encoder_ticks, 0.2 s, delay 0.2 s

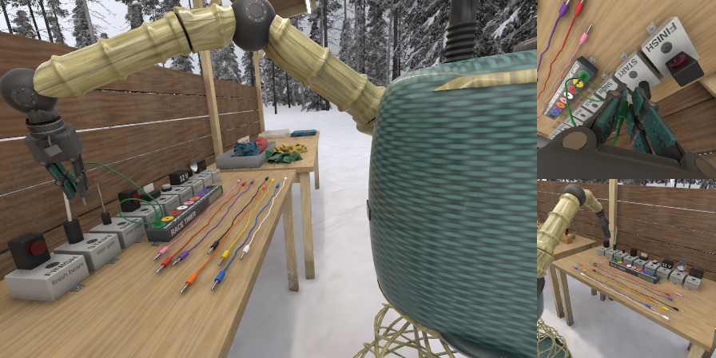R joints 133 -15 28 61 -31 -73 97, 885 119 222, 17 -28 -94, 84 54 -1, 12. Torso joints 494. Base. Camera 251 591 368, 28 -92 -26, -96 -26 -9
3565,1875,2369,2745,1692,1213,3149,12,494,0,0,2048

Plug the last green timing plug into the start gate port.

3509,1875,2402,2784,1512,1265,3235,6,494,0,0,2048
